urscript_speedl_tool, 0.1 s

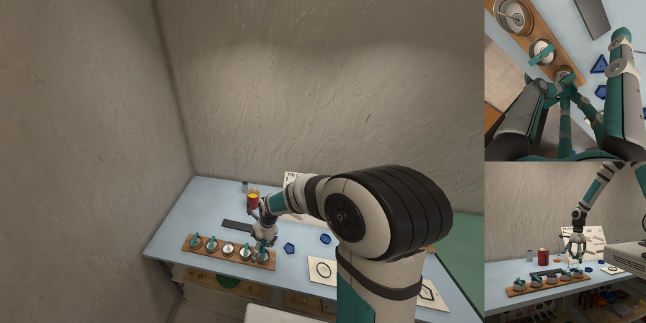R 95 733 381, -3 100 0, 98 3 -20, 12, tips 0 -14 146, 100 -32 140, 9 11 146, -8 11 146, -88 -29 145. Base. Camera 1709, 0 59 81, 100 0 0

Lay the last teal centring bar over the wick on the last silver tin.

speedl(in_tool([0.004, -0.001, 0.002, 0.00, 0.00, 0.00]), a=5)
rq_move(255)
set_thumb([0.000, 0.000, 0.000])
set_index([0.000, 0.000, 0.000])
set_middle([0.000, 0.000, 0.000])
set_ring([0.000, 0.000, 0.000])
set_little([0.000, 0.000, 0.000])
set_base([0.000, 0.231, -0.01])
